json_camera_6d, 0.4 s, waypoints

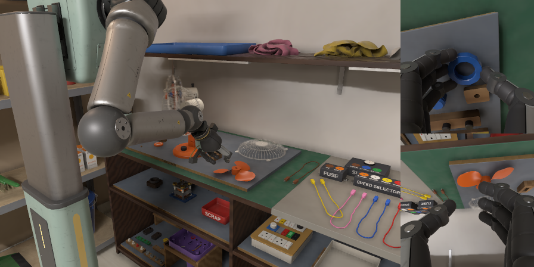R 73 85 1088, 44 56 70, -76 -19 63, 29, tips 0 -24 145, 23 23 147, 0 22 147, -23 23 147. L -398 26 1721, 2 95 31, -56 -25 79, 39, tips 0 26 144, 23 -22 145, 0 -31 147, -23 -20 145. Base. Camera 1369, -2 -95 -31
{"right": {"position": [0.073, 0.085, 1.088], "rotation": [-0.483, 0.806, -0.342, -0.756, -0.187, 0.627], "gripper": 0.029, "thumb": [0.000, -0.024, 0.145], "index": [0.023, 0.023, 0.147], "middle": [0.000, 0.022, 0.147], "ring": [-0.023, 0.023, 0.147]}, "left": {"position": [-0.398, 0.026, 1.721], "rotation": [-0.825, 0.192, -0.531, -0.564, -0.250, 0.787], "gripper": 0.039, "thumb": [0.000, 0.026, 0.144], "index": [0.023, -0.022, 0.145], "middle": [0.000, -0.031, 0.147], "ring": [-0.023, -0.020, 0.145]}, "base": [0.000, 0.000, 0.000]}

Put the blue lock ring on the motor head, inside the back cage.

{"right": {"position": [0.073, 0.085, 1.089], "rotation": [-0.483, 0.806, -0.342, -0.756, -0.187, 0.627], "gripper": 0.030, "thumb": [0.000, -0.024, 0.145], "index": [0.023, 0.023, 0.147], "middle": [0.000, 0.022, 0.146], "ring": [-0.023, 0.023, 0.146]}, "left": {"position": [-0.398, 0.012, 1.716], "rotation": [-0.820, 0.201, -0.535, -0.571, -0.249, 0.782], "gripper": 0.024, "thumb": [0.000, 0.003, 0.135], "index": [0.023, -0.012, 0.142], "middle": [0.000, -0.008, 0.141], "ring": [-0.023, -0.013, 0.143]}, "base": [0.000, 0.000, 0.000]}
